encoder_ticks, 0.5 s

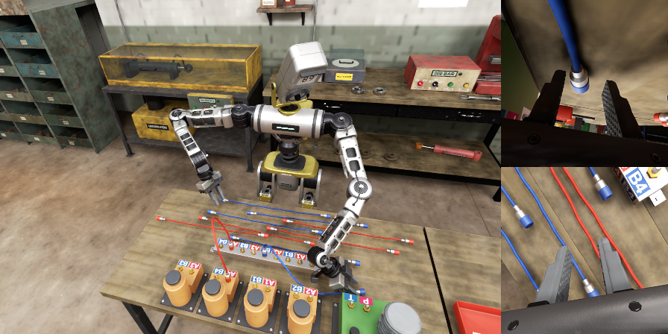R joints 75 81 -90 127 -89 59 -30, 347 -246 960, 12 37 -92, 95 -31 0, 29. L joints 63 23 -91 50 42 -93 -51, 529 355 826, -5 69 -72, -100 -6 1, 40. Torso joints 469. Base. Camera 1146 199 1838, -74 -27 -62, -29 95 -6
2905,2975,1025,3491,1031,2723,1712,29,2770,2312,1017,2616,2525,987,1473,40,469,0,0,2048

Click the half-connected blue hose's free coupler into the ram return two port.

2905,2975,1024,3490,1031,2722,1712,29,2760,2300,1017,2590,2522,1004,1471,40,469,0,0,2048
